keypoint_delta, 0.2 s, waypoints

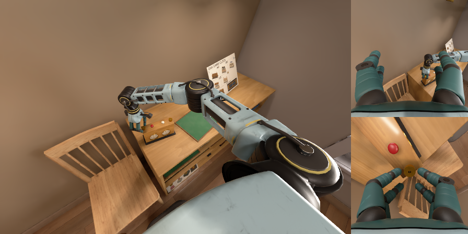R -202 541 402, 0 100 0, -19 0 -98, 31, tips 18 -23 131, 19 24 131, -19 20 131, -19 -21 131. L -374 112 132, 7 14 99, 100 1 -7, 112, tips 19 66 131, 19 -66 131, -19 -66 131, -19 66 131. Base. Head -33 48. Camera 673, 0 75 66, 100 0 0

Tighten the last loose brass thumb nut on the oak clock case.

R502500489471499492527499506t500500500i500500500m500502500r500498500 L500500500 B500500500
